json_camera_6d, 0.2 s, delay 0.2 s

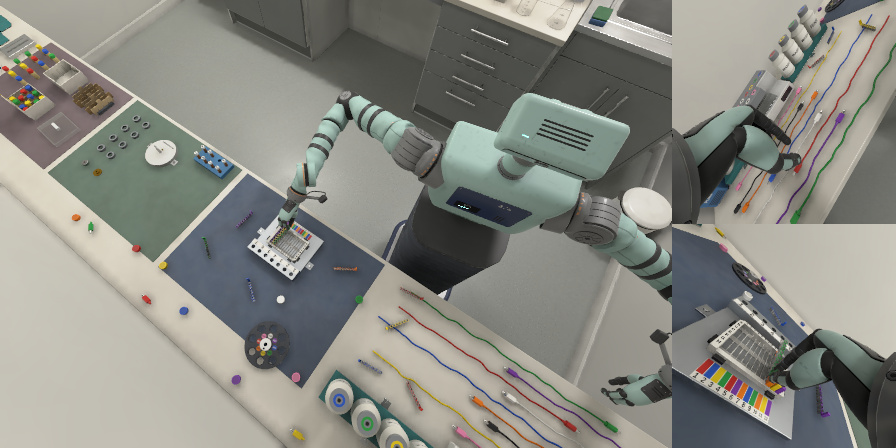R -164 7 1036, -10 53 84, -65 60 -46, 0, tips 13 33 105, 14 45 106, 5 37 56. L 649 386 712, 2 38 92, 81 -55 21, 8, tips 13 -24 105, 13 -54 105, 6 -36 62. Base. Camera 1012, -2 -38 -92
{"right": {"position": [-0.164, 0.007, 1.036], "rotation": [0.750, 0.596, -0.288, -0.654, 0.602, -0.459], "gripper": 0.000, "thumb": [0.013, 0.033, 0.105], "index": [0.014, 0.045, 0.106], "middle": [0.005, 0.037, 0.056]}, "left": {"position": [0.649, 0.386, 0.712], "rotation": [-0.591, -0.740, 0.320, 0.806, -0.553, 0.210], "gripper": 0.008, "thumb": [0.013, -0.024, 0.105], "index": [0.013, -0.054, 0.105], "middle": [0.006, -0.036, 0.062]}, "base": [0.000, 0.000, 0.000]}

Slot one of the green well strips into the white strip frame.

{"right": {"position": [-0.163, 0.012, 1.047], "rotation": [0.758, 0.587, -0.285, -0.640, 0.583, -0.500], "gripper": 0.000, "thumb": [0.013, 0.040, 0.102], "index": [0.015, 0.037, 0.103], "middle": [0.005, 0.037, 0.056]}, "left": {"position": [0.649, 0.386, 0.712], "rotation": [-0.591, -0.740, 0.320, 0.806, -0.553, 0.212], "gripper": 0.009, "thumb": [0.013, -0.024, 0.104], "index": [0.013, -0.055, 0.105], "middle": [0.006, -0.036, 0.062]}, "base": [0.000, 0.000, 0.000]}
